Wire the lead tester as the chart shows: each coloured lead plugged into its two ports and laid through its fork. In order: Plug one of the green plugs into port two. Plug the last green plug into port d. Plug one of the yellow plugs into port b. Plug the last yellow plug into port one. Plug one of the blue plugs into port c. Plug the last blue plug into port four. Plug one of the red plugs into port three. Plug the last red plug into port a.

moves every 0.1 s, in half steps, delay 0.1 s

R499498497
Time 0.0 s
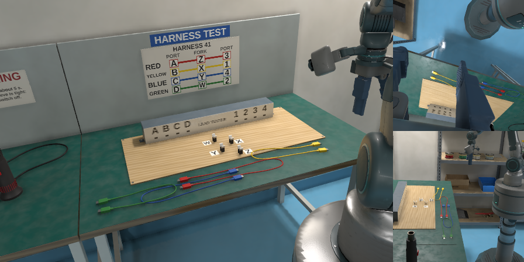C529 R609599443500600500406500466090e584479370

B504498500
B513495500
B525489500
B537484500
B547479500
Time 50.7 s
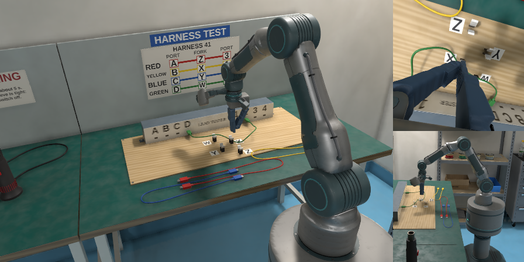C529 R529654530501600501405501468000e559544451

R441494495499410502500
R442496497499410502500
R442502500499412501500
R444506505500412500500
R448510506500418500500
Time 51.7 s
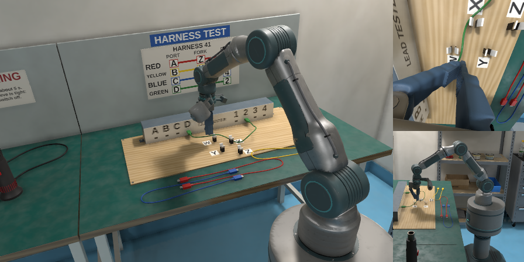C529 R503656531500600500510500400000e546551456

hold
hold
R502498498
hold
hold
hold
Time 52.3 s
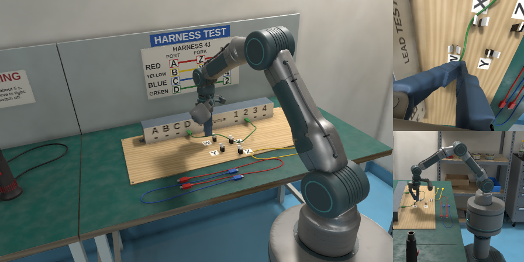C529 R503658532500600500513500401000e546552457

R504494488
R507492479
R507502481
R503514492
R499518508
R495510518
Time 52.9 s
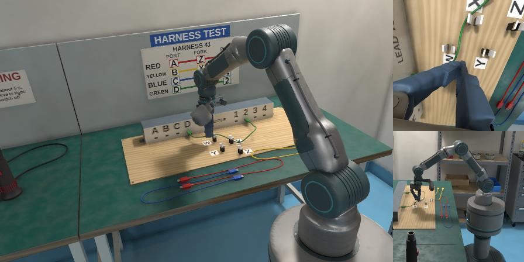C529 R503659529500600500513500401000e546551455

R495504523
R495502523
R498510518
R498516512
R499520506
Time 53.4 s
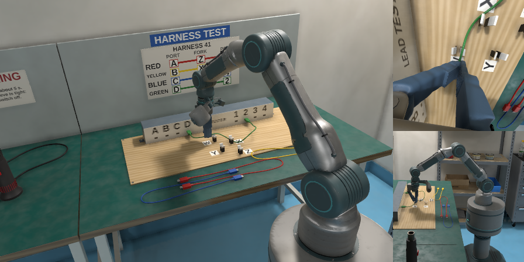C529 R502662534500600500513500401000e544555460

R500524500
R502526498
R502522500
R502512500
hold
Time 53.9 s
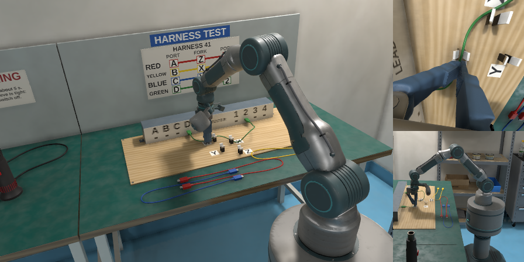C529 R502668535500600500513500401000e543557462

hold
R494498497
R486500496
R482500496
R484498496
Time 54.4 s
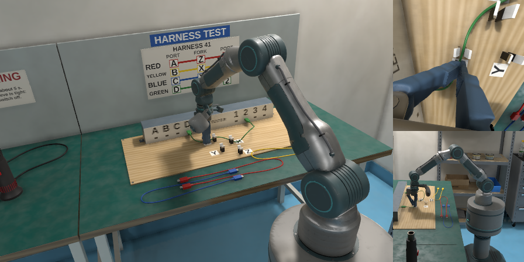C529 R500669535500600500513500401000e542558463

hold
R498496498
hold
hold
R503492494
R503484490
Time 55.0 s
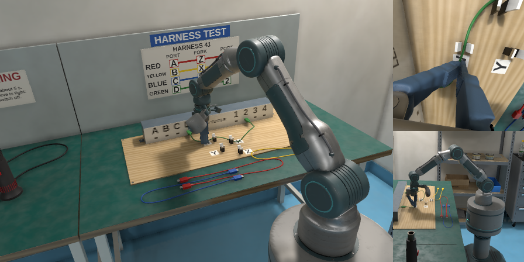C529 R498669534500600500513500401000e541558463

R506476489
R507472491
R509468493498500500500
R511464495
R513464496
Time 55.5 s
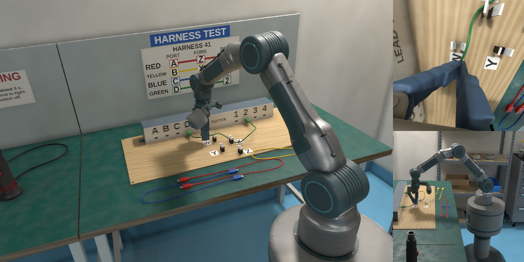C529 R499663532500600500513500401000e543555460

R511468495
R506478497
hold
hold
hold
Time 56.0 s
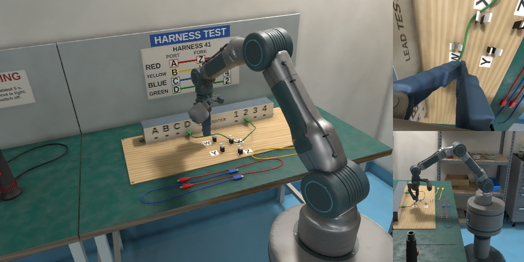C529 R501658532500600500513500401000e545553458

hold
R525484491500520500500
R550472484502544500500
R569464483502566502500
R572472487500580502500
R568486497500586500500
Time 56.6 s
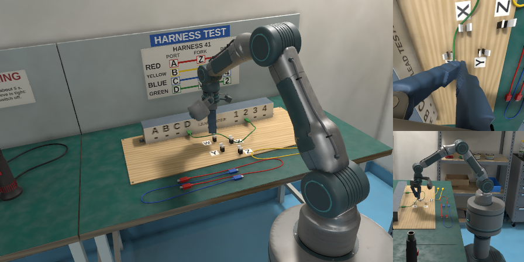C529 R509654530500600500486500401000e550548454

R561498502499588498500
R556502506499588498500
R556504510500588500500
R555504511500588500500
R556504512500588500500
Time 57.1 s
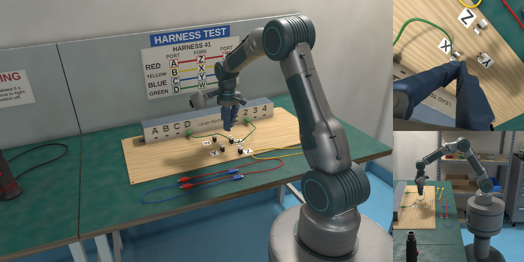C529 R525653531500600500419500441000e557545452

R556502513500586500500
R556502514500586500500
R558504515502588498500
R558504516502586498500
R553502516502580498500
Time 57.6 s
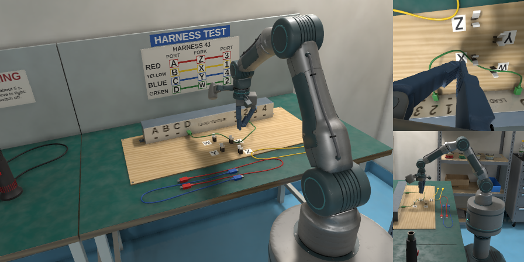C529 R539654534499600500401499516000e563545454

R548502512500570500500
R538502510500554500500
R528502506500540500500
R515506503502522499500
R507508499501508499500
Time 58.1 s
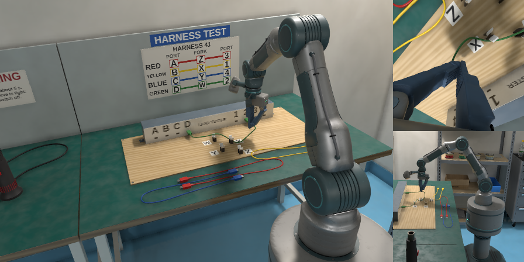C529 R551656538499600500426499567000e567545456

R501506499
hold
hold
hold
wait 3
R499498496
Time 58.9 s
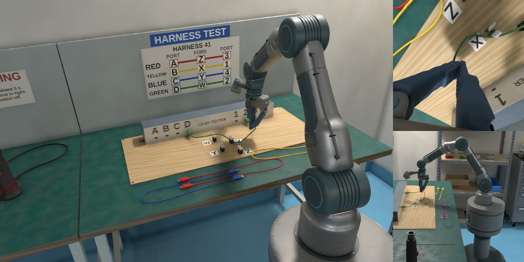C529 R551657538500600500428500570000e567545456

hold
hold
hold
R466490494506486506540
R428480486510470513500
R394472480514454520500
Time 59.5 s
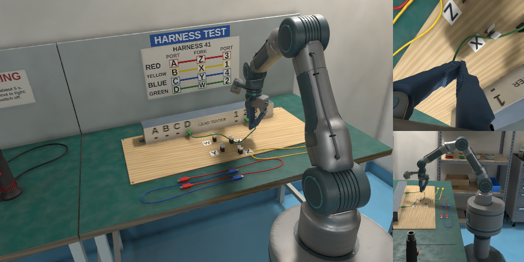C529 R549657538498600501426498567000e567545456

R376470479513444523500
R368474482510440523500
R363478487507440520500
R364488493502440516500
R366494498501440512500
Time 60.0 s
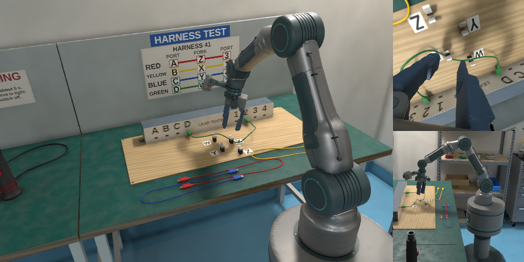C529 R518651534479598506406478525040e560543451

R370502502499440507500
R380504506500444504500
R399506515499456503500
R424508526500470502500
R453510538500484502500
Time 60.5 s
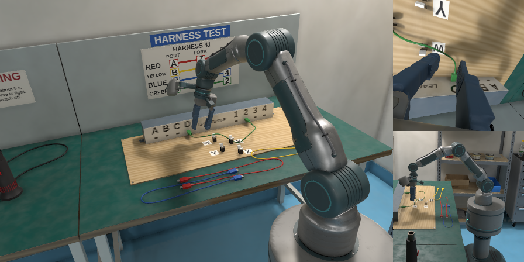C529 R487651536475597494406475478040e545555461

R476510541
R491506533
R495502518
R499498508
R502498502500500502500
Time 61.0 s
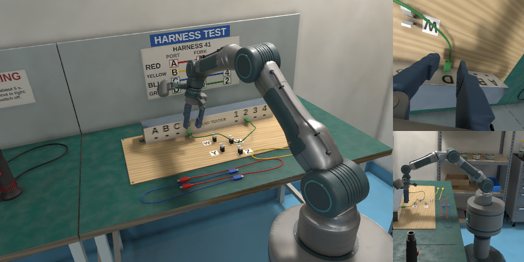C529 R479654544475597492408474471040e540565469

hold
hold
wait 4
R504496500
hold
hold
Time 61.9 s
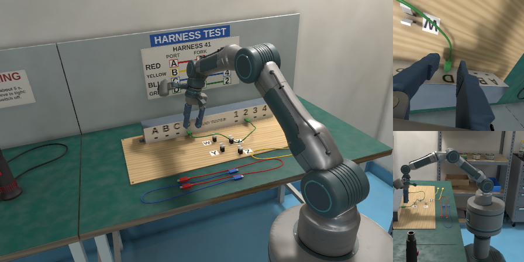C529 R479654545475596492408473471040e540565469

hold
R503516506500500500482
R503536514
R504544516
R503534512
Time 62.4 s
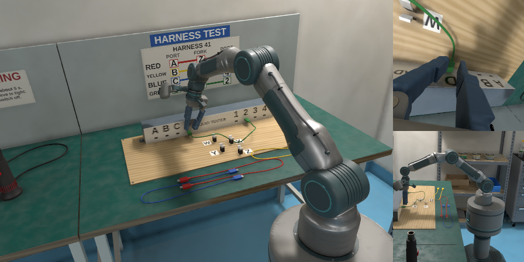C529 R480659547475596491408473471022e540568471

R500524504
R498520498
R496516498
R496518498
R496518498
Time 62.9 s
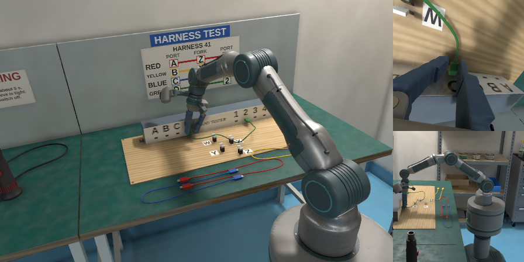C529 R480663548474596492408473471022e539570473

R496518498500500500491
hold
hold
hold
hold
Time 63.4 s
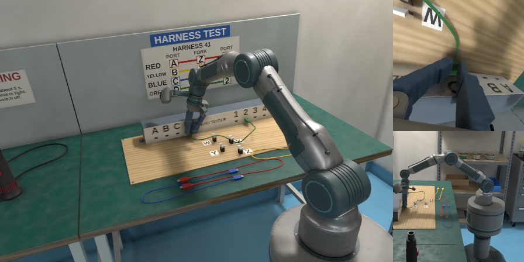C529 R480663547474596493408473471013e539570473

hold
hold
hold
R498502500500500498521
R500490500500500498527
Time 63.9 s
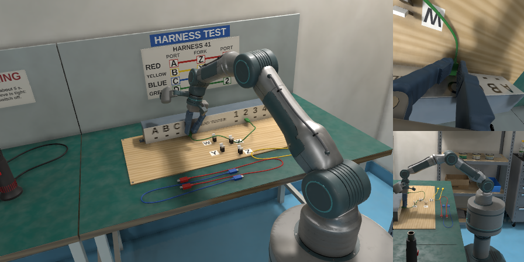C529 R480664547474596492408473471013e539571473

R500474496
R499462490
R498458484
R499466486
R499480492
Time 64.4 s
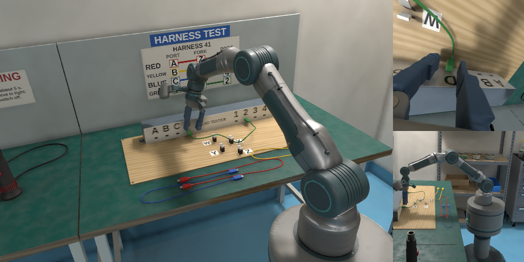C529 R479657546475597493408474471040e539567471

R502492498
hold
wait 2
R500516504502500502489
R499536508504500504500
R499540506
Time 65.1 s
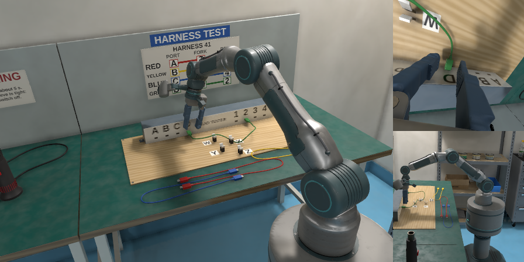C529 R479656546475596493408474471040e540567471

R500528502504500502500
R500520498
R500518496
R500512498
hold
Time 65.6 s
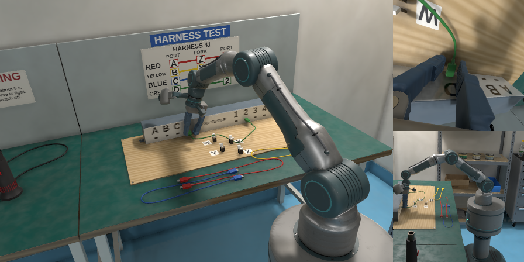C529 R478665547473596495408473470029e539569472

R504496500
R508496501
hold
hold
hold
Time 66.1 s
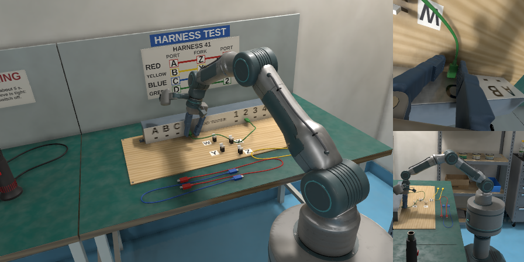C529 R479666547473596495408473470029e539569472

R502498498500500500484
hold
hold
hold
hold
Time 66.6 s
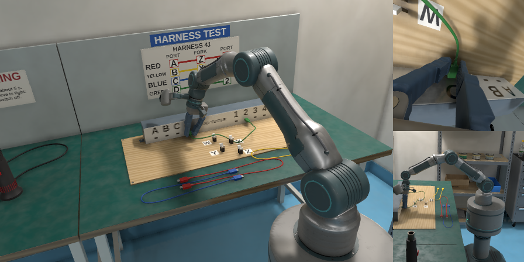C529 R479666547473596495408473470017e539569472

R502496498500500500495
hold
hold
R503496492
R506496485
